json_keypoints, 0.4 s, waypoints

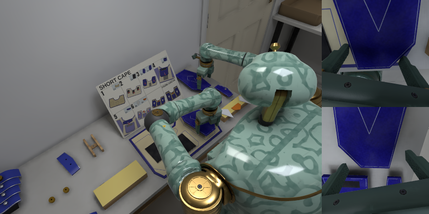R 606 -351 857, -1 1 -100, 25 -97 -2, 110. L 370 -127 844, -1 1 -100, -28 -96 0, 97. Base. Camera -51 420 1746, 56 -38 -74, -63 -78 -8
{"right": {"points": [606.9, -352.2, 977.4, 589.1, -287.7, 858.4, 622.2, -413.4, 856.4]}, "left": {"points": [371.1, -127.5, 963.6, 354.3, -182.8, 843.4, 386.4, -70.8, 843.8]}, "base": [0.0, 0.0, 0.000]}

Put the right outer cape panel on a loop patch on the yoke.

{"right": {"points": [609.4, -347.5, 962.9, 589.9, -284.1, 843.7, 625.0, -409.3, 842.3]}, "left": {"points": [370.2, -126.0, 949.0, 354.2, -178.4, 828.8, 384.6, -72.3, 829.2]}, "base": [0.0, 0.1, 0.000]}
